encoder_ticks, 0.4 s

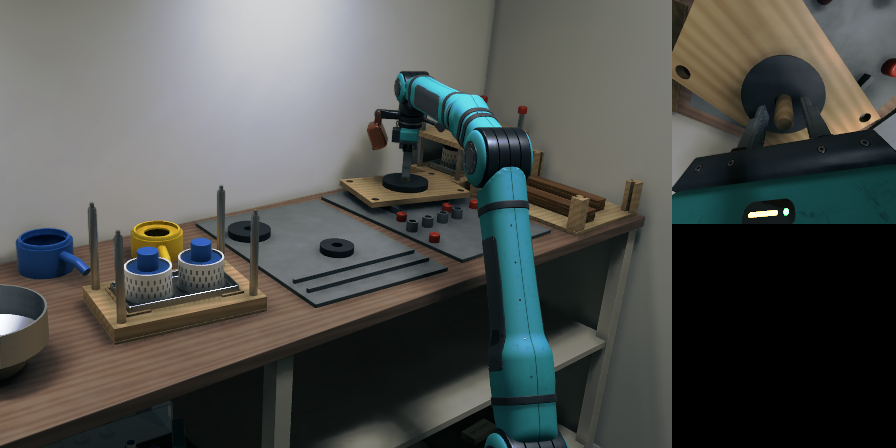R joints 10 26 66 0 87 -71, 904 -155 87, 0 0 -100, -87 50 0, 46. Base. Camera -971 903 749, 85 -39 -36, -40 -92 6
2166,2346,2800,2045,3042,1246,46,0,0,2048

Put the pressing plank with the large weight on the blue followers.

2165,2345,2793,2046,3052,1247,0,0,0,2048
